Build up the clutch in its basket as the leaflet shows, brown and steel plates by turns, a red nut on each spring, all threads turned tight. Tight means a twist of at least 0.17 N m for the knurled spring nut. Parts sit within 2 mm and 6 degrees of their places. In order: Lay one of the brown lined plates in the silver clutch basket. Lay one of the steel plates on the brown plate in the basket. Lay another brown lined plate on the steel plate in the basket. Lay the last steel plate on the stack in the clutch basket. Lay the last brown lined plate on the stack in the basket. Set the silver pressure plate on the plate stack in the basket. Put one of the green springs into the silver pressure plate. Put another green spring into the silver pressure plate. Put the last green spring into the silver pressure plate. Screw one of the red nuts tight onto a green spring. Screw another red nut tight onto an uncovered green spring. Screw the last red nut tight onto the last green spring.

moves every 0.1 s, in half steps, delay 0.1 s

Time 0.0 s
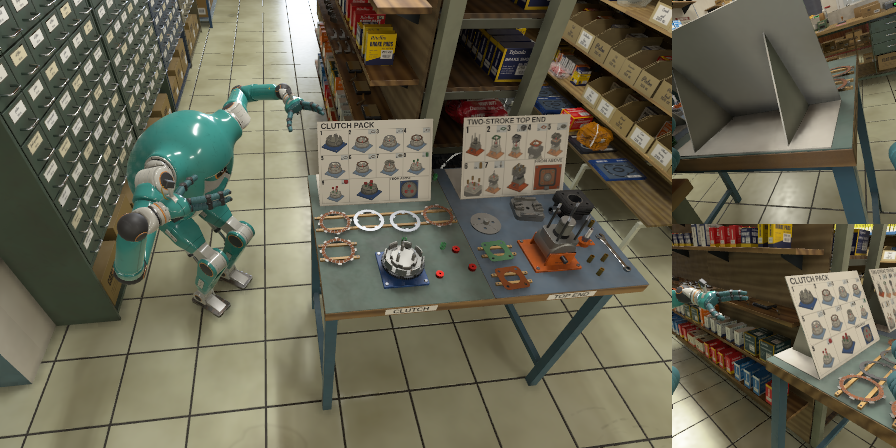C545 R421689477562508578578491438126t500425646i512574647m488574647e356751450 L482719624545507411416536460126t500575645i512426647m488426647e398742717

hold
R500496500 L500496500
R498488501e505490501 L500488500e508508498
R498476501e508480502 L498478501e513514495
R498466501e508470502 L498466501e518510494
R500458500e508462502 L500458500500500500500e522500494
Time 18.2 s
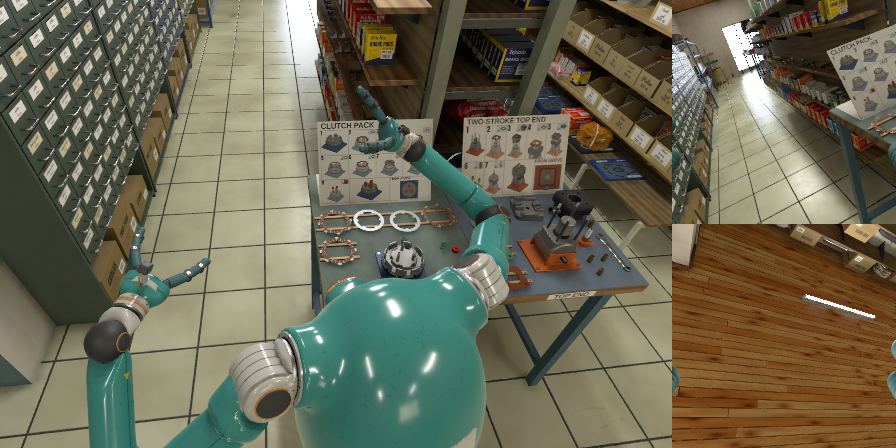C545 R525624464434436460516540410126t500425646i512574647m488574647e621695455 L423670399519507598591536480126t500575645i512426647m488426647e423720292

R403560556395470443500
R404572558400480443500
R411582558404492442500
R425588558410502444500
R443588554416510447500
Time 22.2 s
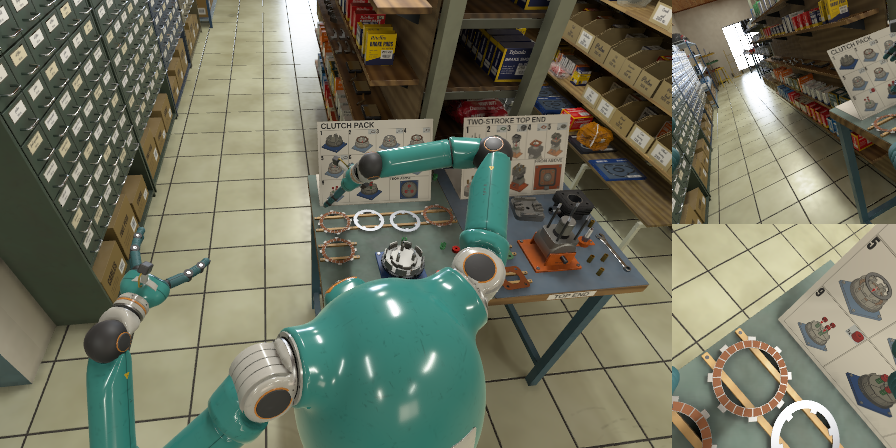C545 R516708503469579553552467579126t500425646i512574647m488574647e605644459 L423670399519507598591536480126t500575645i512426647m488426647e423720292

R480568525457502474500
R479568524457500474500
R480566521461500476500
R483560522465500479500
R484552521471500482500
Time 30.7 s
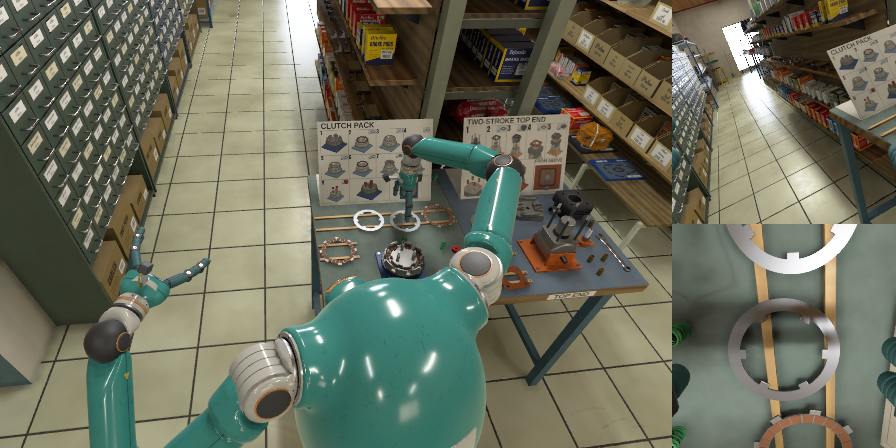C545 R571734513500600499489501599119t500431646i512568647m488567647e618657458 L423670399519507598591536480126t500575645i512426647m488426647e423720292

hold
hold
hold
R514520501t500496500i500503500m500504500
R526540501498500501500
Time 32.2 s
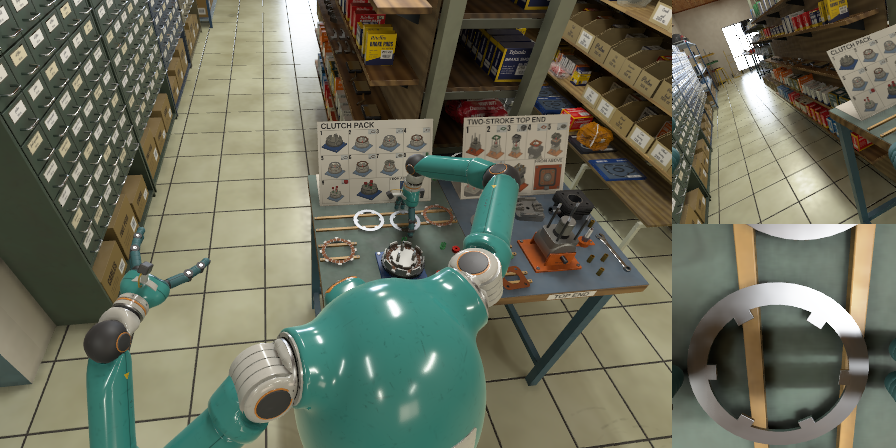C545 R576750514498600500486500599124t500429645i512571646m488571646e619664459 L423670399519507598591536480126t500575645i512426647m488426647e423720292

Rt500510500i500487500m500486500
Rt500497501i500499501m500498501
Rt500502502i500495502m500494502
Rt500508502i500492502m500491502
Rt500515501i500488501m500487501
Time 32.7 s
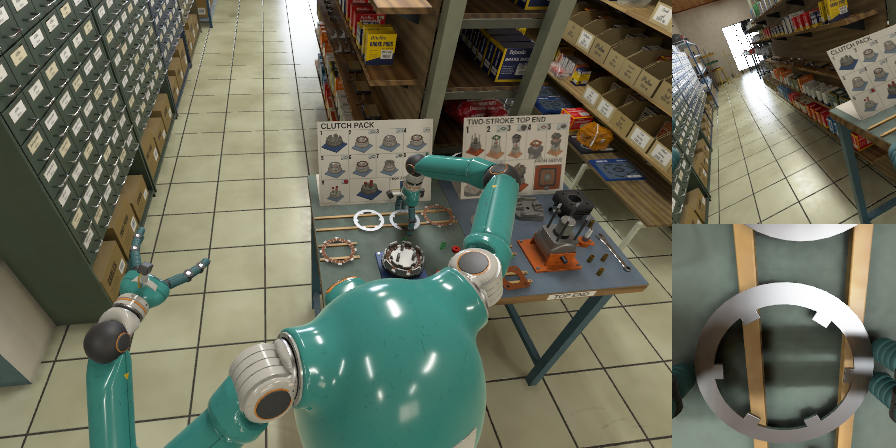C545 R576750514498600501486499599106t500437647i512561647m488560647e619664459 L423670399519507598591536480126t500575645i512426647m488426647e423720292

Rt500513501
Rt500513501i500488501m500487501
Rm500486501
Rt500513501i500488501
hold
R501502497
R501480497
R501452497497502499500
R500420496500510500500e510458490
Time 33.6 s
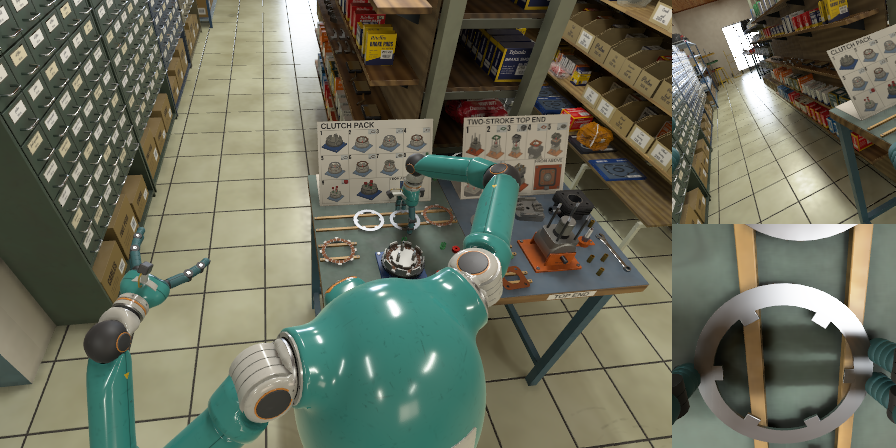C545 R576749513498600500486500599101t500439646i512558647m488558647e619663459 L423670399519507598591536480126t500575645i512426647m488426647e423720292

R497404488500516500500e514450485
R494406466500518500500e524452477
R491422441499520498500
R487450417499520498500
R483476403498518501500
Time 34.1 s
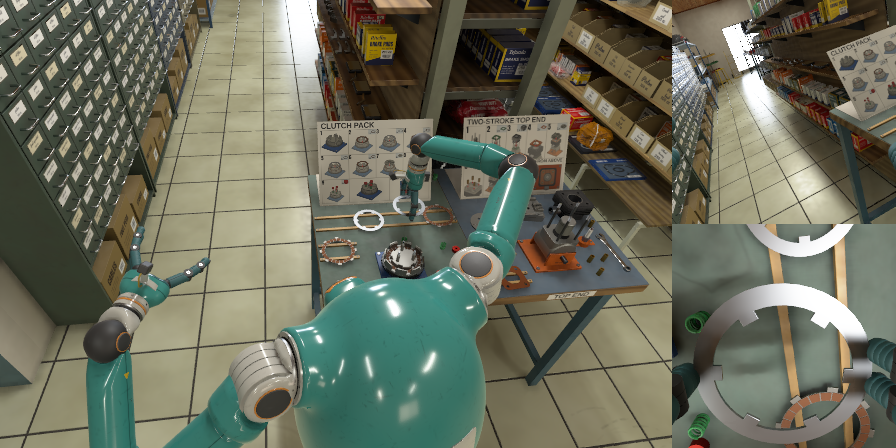C545 R575726506498600501500499600101t500439646i512557647m488557647e625652453 L423669399519507598591536480126t500575645i512426647m488426647e423720292

R480486398498518501500
R482492397500520500500
R482494397500520500500
R482494397498518501500
R481496400498518501500
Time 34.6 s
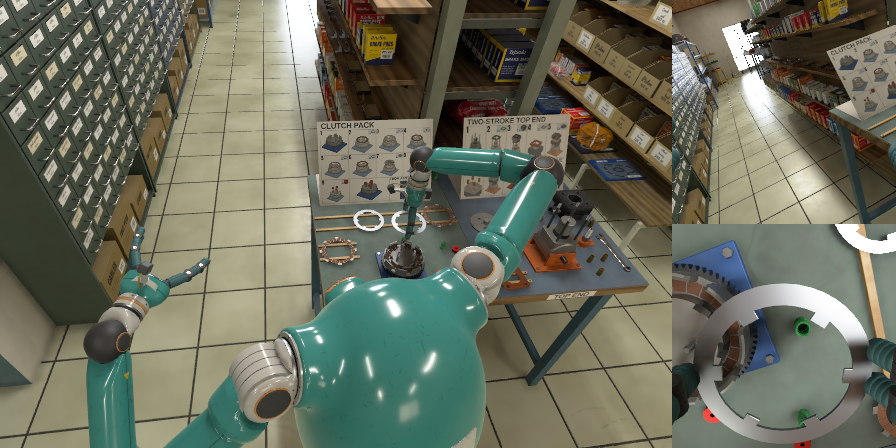C545 R570722479499600501517499598101t500439646i512557647m488557647e635648445 L423670399519507598591536480126t500575645i512426647m488426647e423720292

R484500410498518501500
R488510435498512501500e500490496
R492518463498508501500e494496501
R496514486
hold
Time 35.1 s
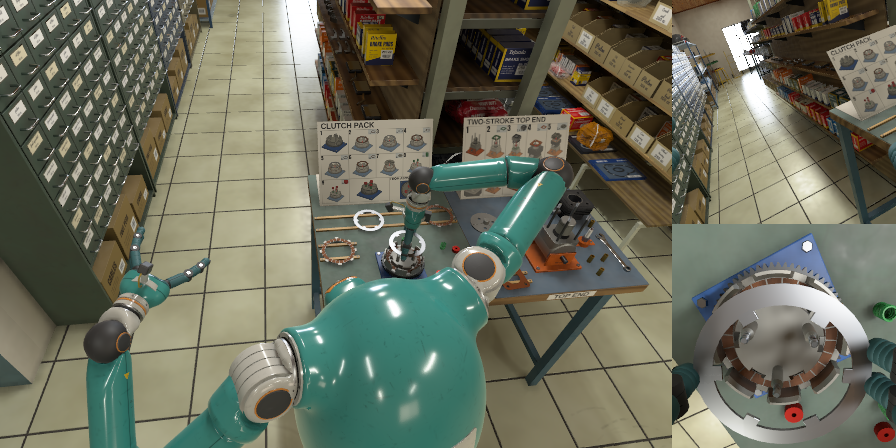C545 R566723459498600501530500595101t500439646i512557647m488557647e637646442 L423670399519507598591536480126t500575645i512426647m488426647e423720292

R500500500
hold
R500504500499500498500
R501524502499502498500
R501542502499504498500t500511501i500493501m500491501
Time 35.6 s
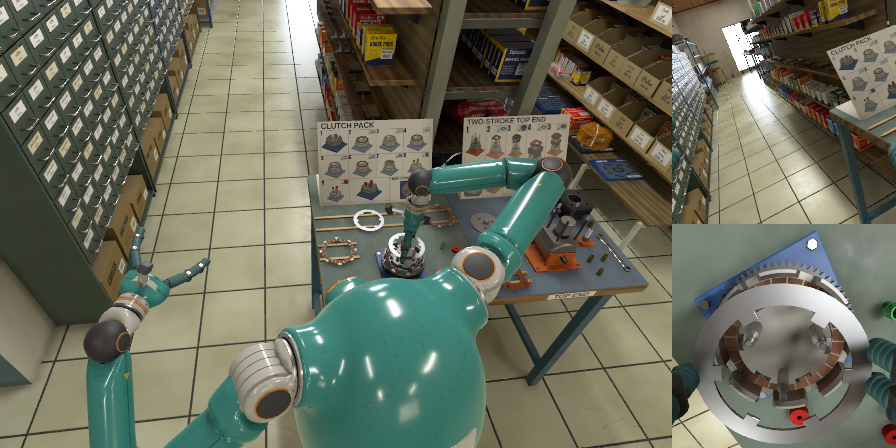C545 R566725458498600500531500595101t500439646i512557647m488557647e637646442 L423670399519507598591536480126t500575645i512426647m488426647e423720292

R500542500t500504500i500497500m500497500
R500532500t500499500i500501500m500501500
R500516500t500498500i500502500m500502500
Rt500497500i500503500m500503500
R500500500t500496500i500504500m500504500
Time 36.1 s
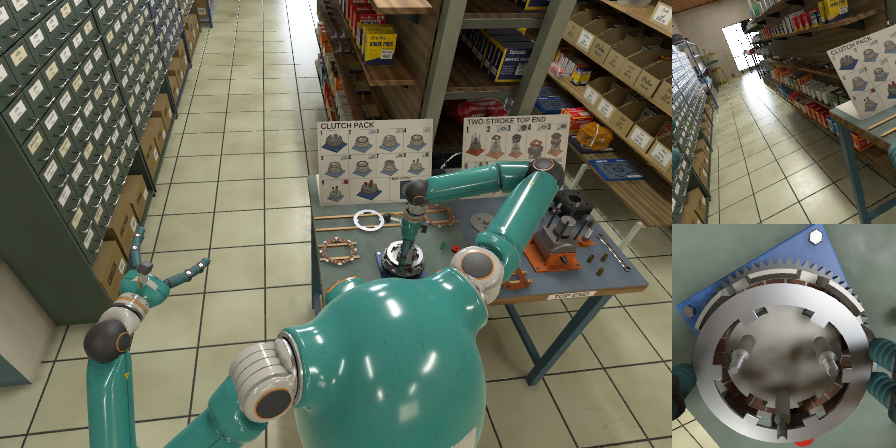C545 R566733459499600500532501595106t500436646i512559647m488559647e635649445 L423670399519507598591536480126t500575645i512426647m488426647e423720292

Rt500494500i500508500m500508500
Rt500496500
hold
hold
R492488502i500501500
R481468507500498500500
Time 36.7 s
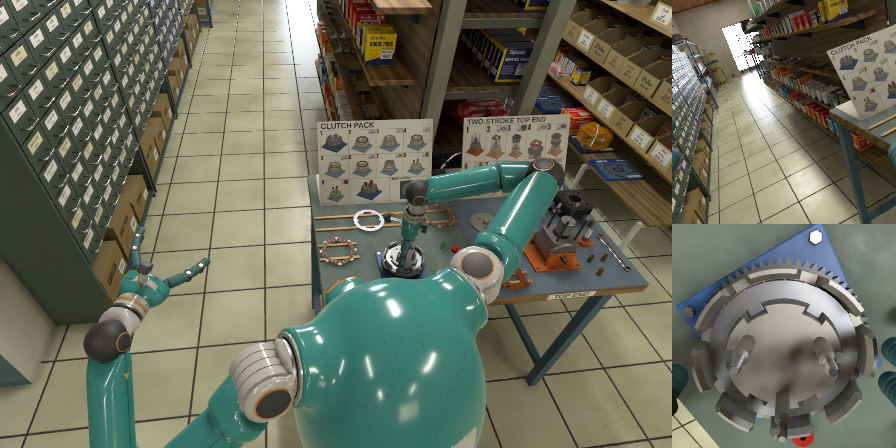C545 R566733459499600500532500595120t500431646i512567647m488568646e635649445 L423670399519507598591536480126t500575645i512426647m488426647e423720292

R457468513500494500500
R430488522499488498500m500501500
R411506526499484498500t500494500i500506500m500506500
R406516529500484500500e406504553
R408520528501484502500i500504500
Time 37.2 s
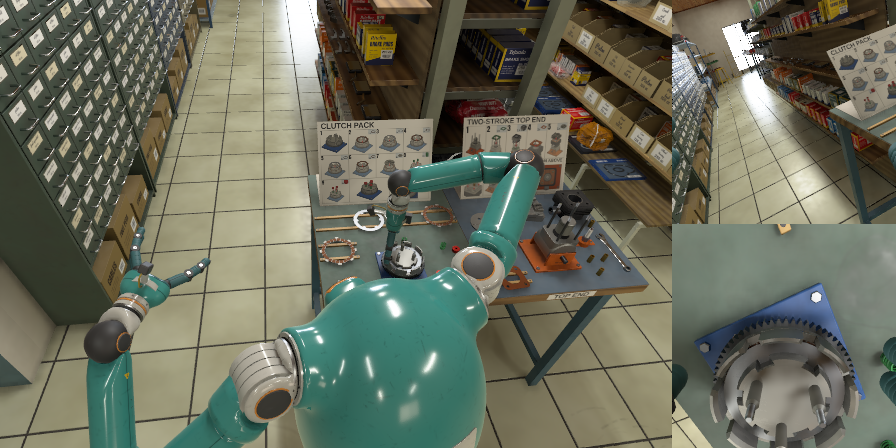C545 R552729463500600499525501597124t500429646i512570647m488570646e623649453 L423670399519507598591536480126t500575645i512426647m488426647e423720292

R409520527503484501500
R409518527502484499500
R409520527500484500500
R409520527501484502500
R414518527503484501500
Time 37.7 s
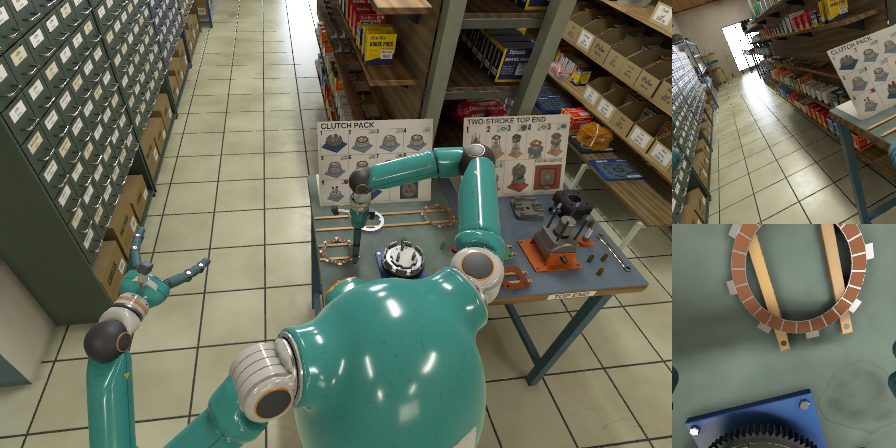C545 R527734471500600499510501599126t500424646i512574647m488574646e597653463 L423670399519507598591536480126t500575645i512426647m488426647e423720292

R429516521502488499500e427516505
R446512515500492500500e444510500
R467506510501496502500
R487504505
hold
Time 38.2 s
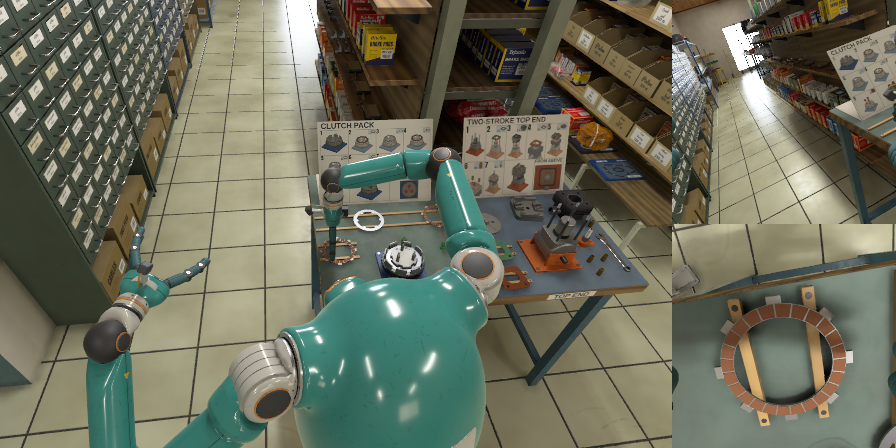C545 R510737476501600500500500600126t500424646i512574647m488574646e580657465 L423670399519507598591536480126t500575645i512426647m488426647e423720292

hold
R504502500
R520516498499500503500
R535534496
R536546498498500504500
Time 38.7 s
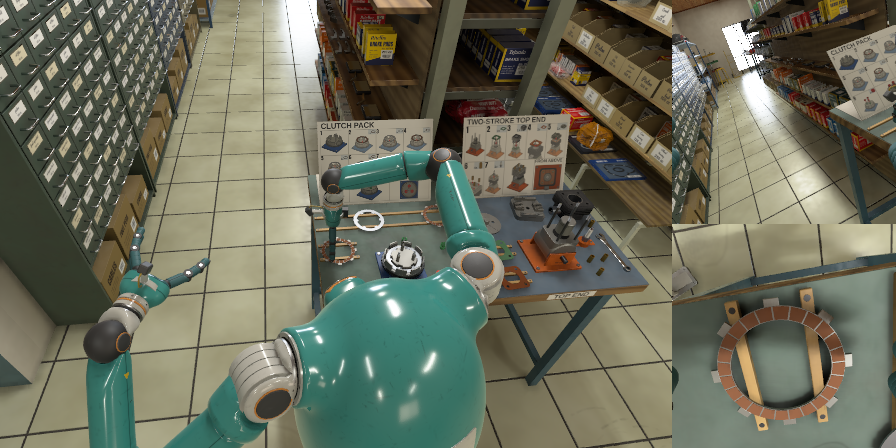C545 R511739476500600500500500600126t500424646i512574647m488574646e582658465 L422670399519507598591536480126t500575645i512426647m488426647e423720292

R524548498
R512540497499500503500
R504526500
R500514500
hold
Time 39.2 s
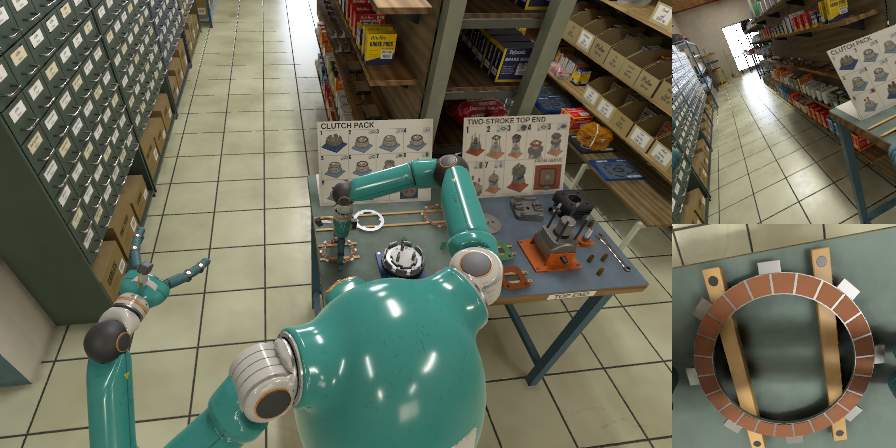C545 R517750475497600499500501600126t500424646i512574647m488574646e587663466 L423670399519507598591536480126t500575645i512426647m488426647e423720292

hold
Rt500505500i500495500m500495500
Rt500513500i500488500m500487500
Ri500488500
Rt500510500i500488500m500487501
Rt500501501i500497501m500499501
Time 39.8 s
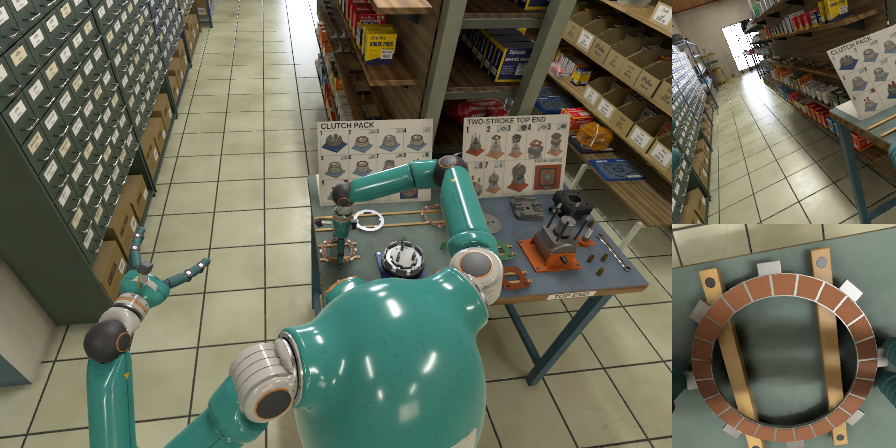C545 R517750475497600500500500600117t500433645i512567646m488566646e587663466 L423670399519507598591536480126t500575645i512426647m488426647e423720292

Rt500505503i500493503m500497502
Rt500512504i500488504m500493503
Rt500513504
Rt500514502i500485503m500490502
Ri500484503
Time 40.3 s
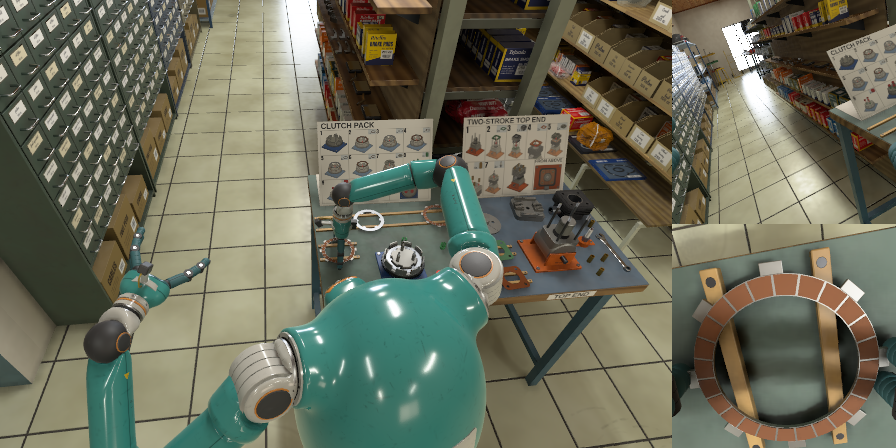C545 R517750475497600500500500600115t500434647i512568646m488564647e586663466 L423670399519507598591536480126t500575645i512426647m488426647e423720292

Ri500483503
hold
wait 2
R502500499
R502482499
R502456499
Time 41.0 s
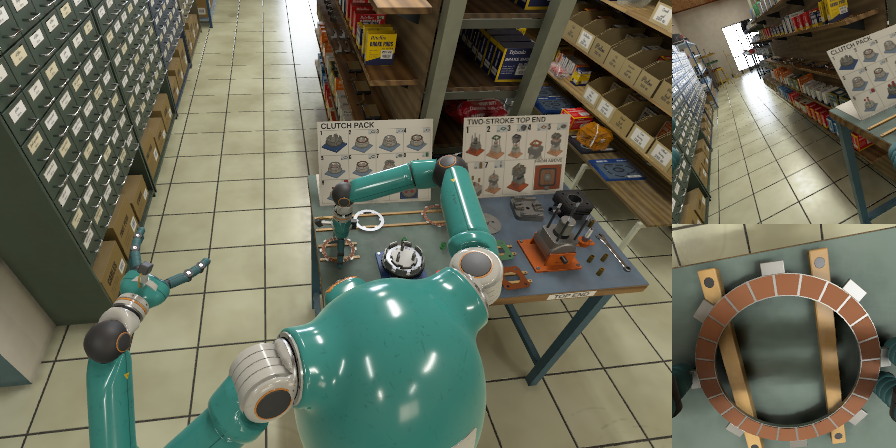C545 R517750475497600500500500600113t500435646i512568646m488561647e587663466 L423670399519507598591536480126t500575645i512426647m488426647e423720292

R500426500i500482503m500496500e512456493
R508410498e517446490
R525410492500498500500
R548424484
R572450477
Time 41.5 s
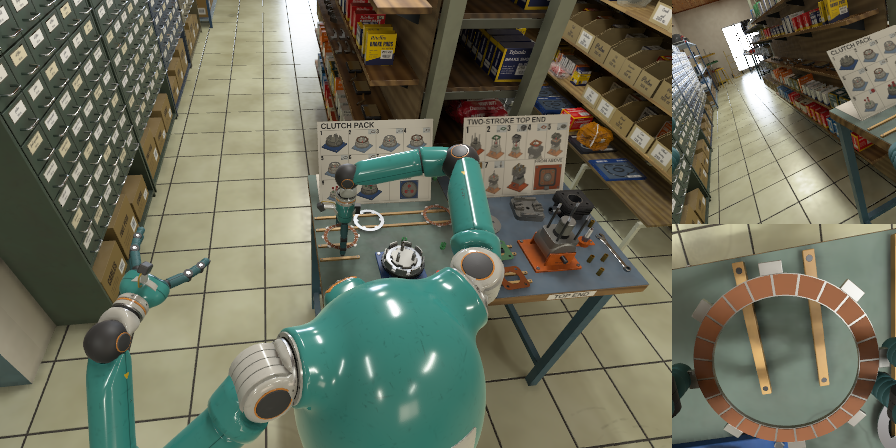C545 R520731474497600500499500600113t500434646i512567646m488560647e592653464 L423670399519507598591536480126t500575645i512426647m488426647e423720292

R588476472499498498500
R594492471
R594498471
R595500468
R593500469497498499500
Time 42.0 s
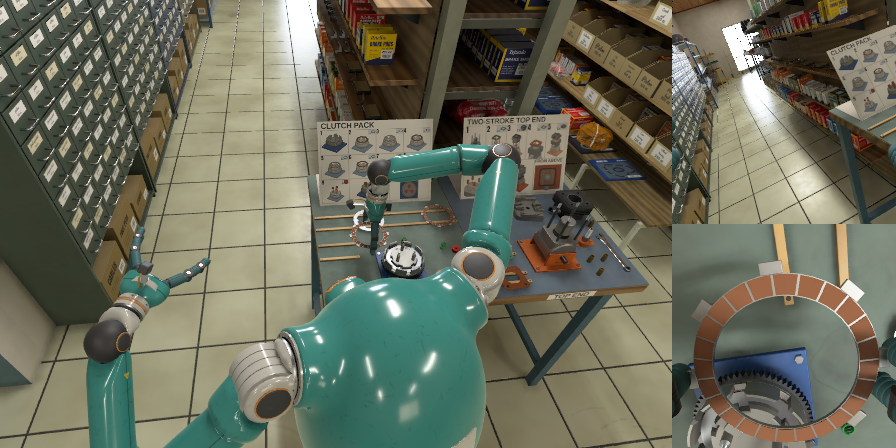C545 R542724467497600500498500600113t500434646i512567646m488560647e615648457 L423670399519507598591536480126t500575645i512426647m488426647e423720292

R590500471
R582500473
R564500479
R542500485
R521500492
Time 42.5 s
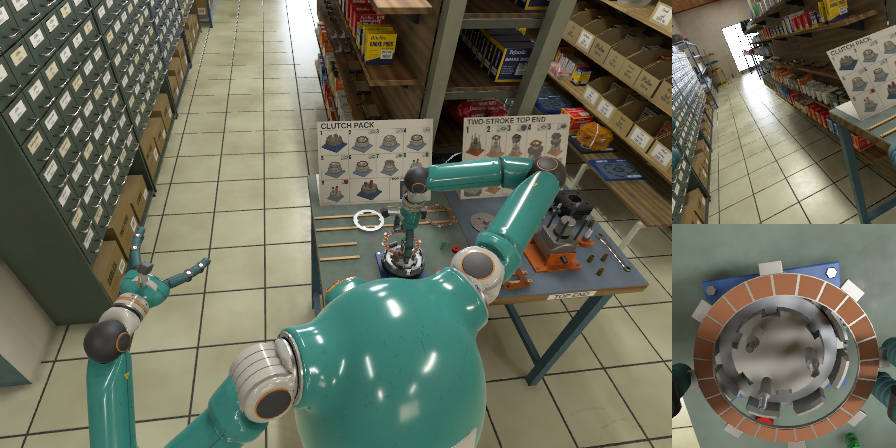C545 R565724460497600499497501600113t500434646i512567646m488560647e637648443 L423670399519507598591536480126t500575645i512426647m488426647e423720292

hold
hold
hold
R500522500500498500500
R499544498499498503500t500511502i500487503m500498500e493506508
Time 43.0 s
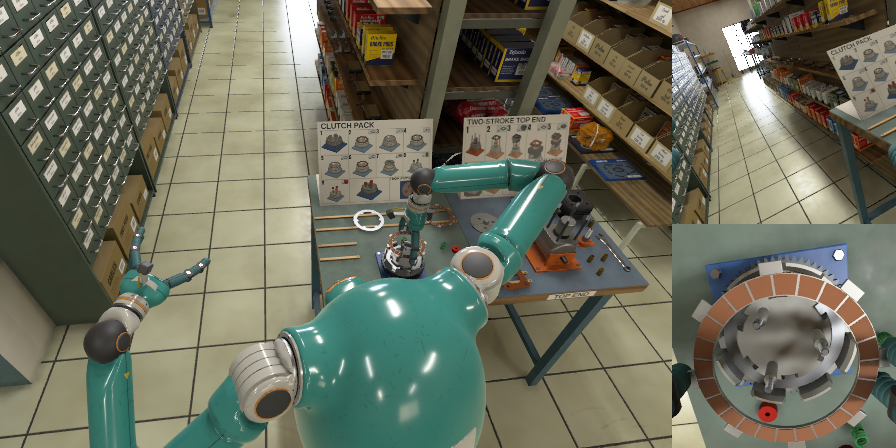C545 R567724459498600499497501600113t500434646i512567646m488560647e639648441 L423670399519507598591536480126t500575645i512426647m488426647e423720292

R499546498t500504501i500496501m500499500
R500530500t500499500i500501500m500501500
R502516499t500498500i500502500m500502500
Rt500497500i500503500m500503500
Rt500496500i500504500m500504500
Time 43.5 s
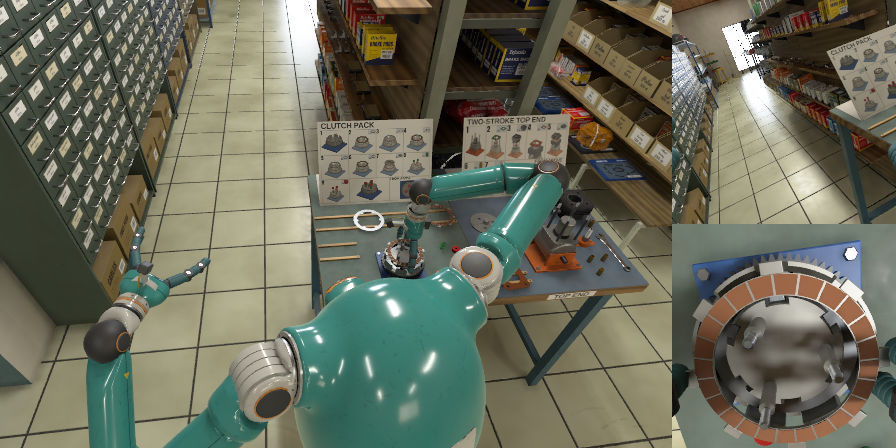C545 R567733458497600499496501600116t500432646i512569646m488561647e638650443 L423670399519507598591536480126t500575645i512426647m488426647e423720292

Rt500494500i500504500m500511500
Rt500496500i500502501
Ri500500501
R498496501
R497470506
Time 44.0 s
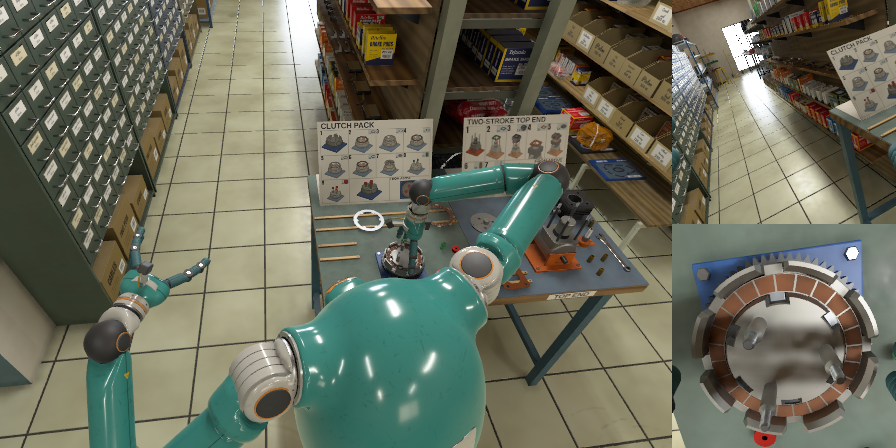C545 R567733458496600499496501600126t500426646i512574646m488573647e638650443 L423670399519507598591536480126t500575645i512426647m488426647e423720292

R491446517t500504500i500496500m500496500
R478448543499500498500i500495500
R462464570t500504500i500496500m500496500
R452482588501500497500m500499500
R449496592t500506501i500496501m500496501e432500546
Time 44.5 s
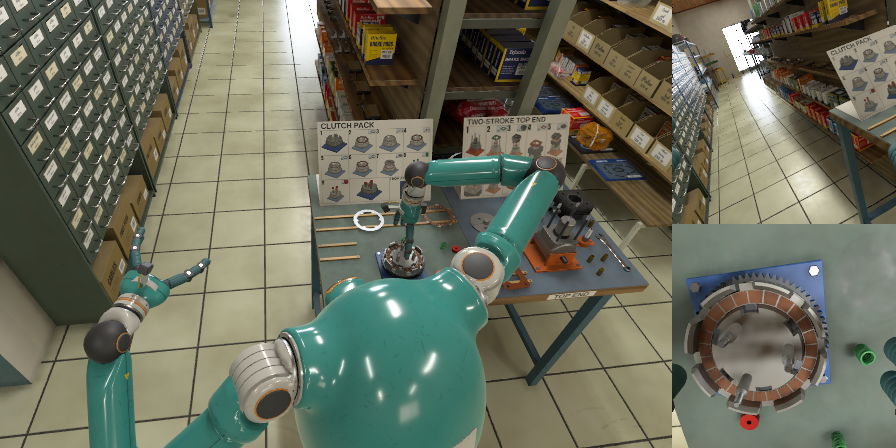C545 R563723467497600498496502600122t500430646i512569647m488569647e633648446 L423670399519507598591536480126t500575645i512426647m488426647e423720292

R449502592t500501500i500499500m500499500
R451500591502500499500t500505501i500495501m500495501
R454506592t500497499i500501499m500501499
R452504593503500498500i500502499
R451508591503500498500e417516532
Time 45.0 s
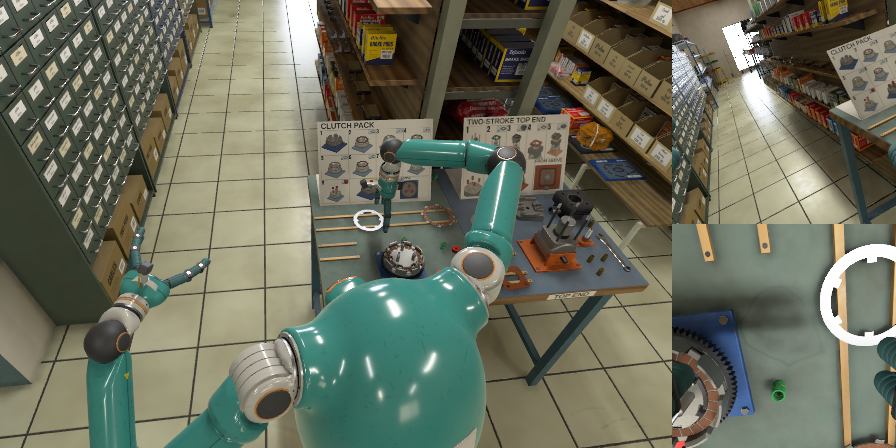C545 R550722492498600498496502600114t500434647i512565647m488565648e614650458 L423670399519507598591536480126t500575645i512426647m488426647e423720292

R453518587e413524530
R461542571e425534523
R474562550503500498500
R487566526
R498554508
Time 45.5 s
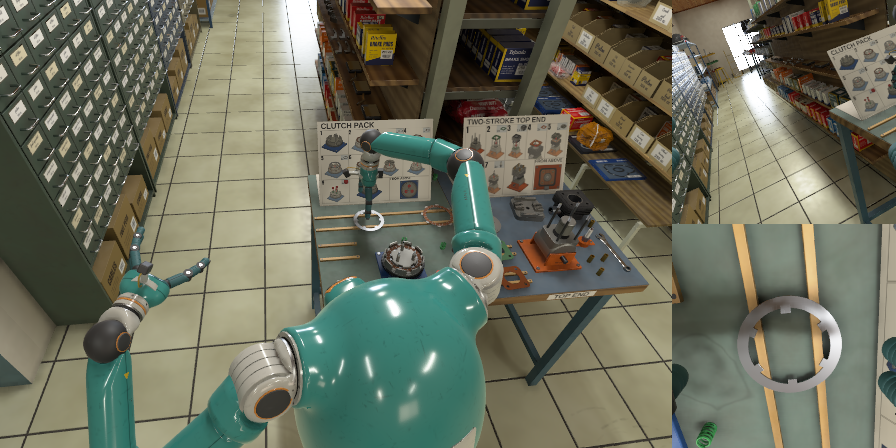C545 R539730513500600499496501600120t500431646i512568646m488568647e593658465 L423670399519507598591536480126t500575645i512426647m488426647e423720292

R501528502
hold
hold
hold
R517518497499500503500
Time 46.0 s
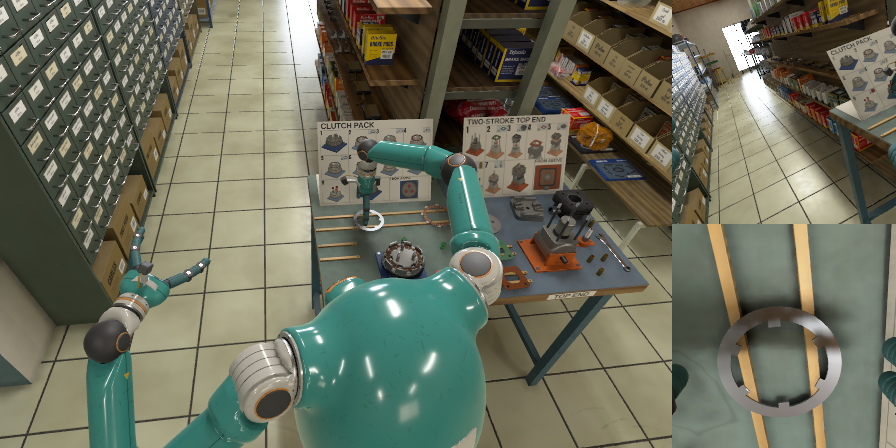C545 R538738514500600500496500600120t500431646i512568646m488568647e592662466 L423670399519507598591536480126t500575645i512426647m488426647e423720292

R532538495499500505500
R531550494
R519548496499500503500
R508538498
R503526501501500502500
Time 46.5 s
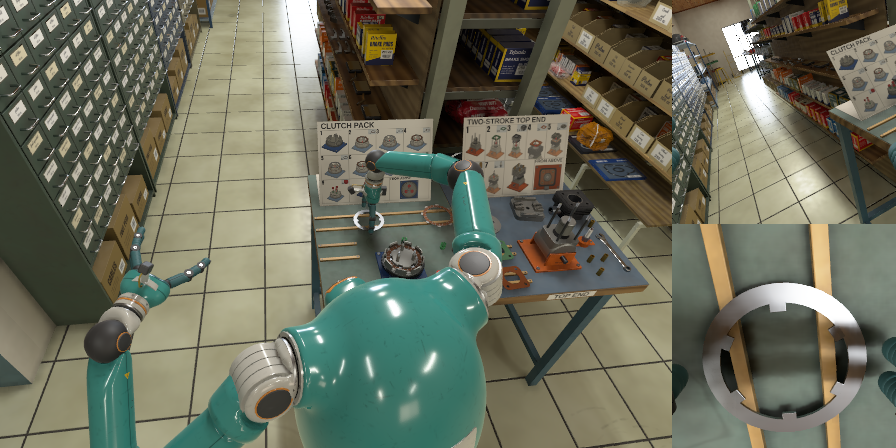C545 R544748513498600499497501600120t500431646i512568646m488568647e597666465 L423670399519507598591536480126t500575645i512426647m488426647e423720292

R498512501
hold
hold
Rt500505500i500495500m500495500
Rt500513500i500488500m500487500
Ri500488500
